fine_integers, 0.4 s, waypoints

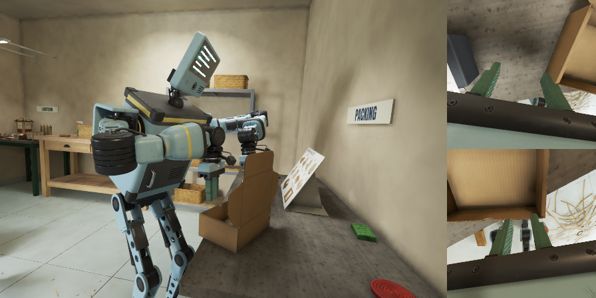R 430 -106 136, 6 1 -100, 16 -99 0, 30. L 436 172 135, 18 -1 -98, 5 -100 2, 66. Base. Camera 872 -676 391, -57 81 -12, 81 58 5
42998,-10601,13552,-31281,-2519,-955,2961,43629,17213,13519,31139,793,2878,6628,0,0,0

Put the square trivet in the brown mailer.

41633,-9462,13733,-31194,-3356,81,2961,36611,31724,14014,31249,2272,795,6628,-5,-5,-1
